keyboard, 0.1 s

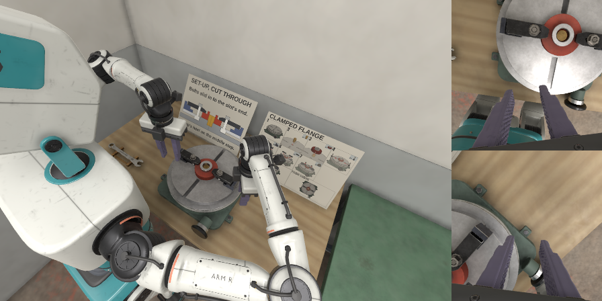R 95 646 334, 0 100 0, 4 0 -100, 41. L -161 576 449, 0 100 1, 96 0 -26, 41. Base. Camera 862, 4 77 64, 100 -6 0

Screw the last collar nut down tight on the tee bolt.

esc
